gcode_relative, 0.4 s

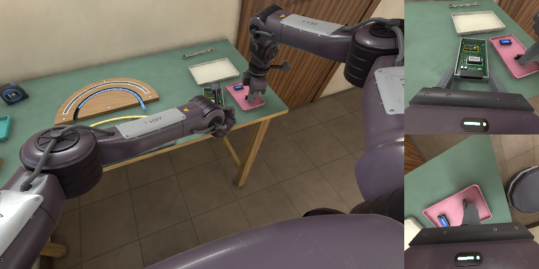R 584 -407 819, 0 0 -100, -94 33 0, 0. L 583 -256 818, 74 -27 -61, -34 -94 0, 75. Camera 125 -30 1362, 55 -21 -81, -36 -93 0

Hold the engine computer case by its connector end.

T1 G91 G1 X-0.8 Y-0.7 Z3.1 A-0.4 B0.2 C1.0 S0.1
T2 G91 G1 X-0.2 Y-0.2 Z0.0 A0.0 B0.0 C0.0 S64.9
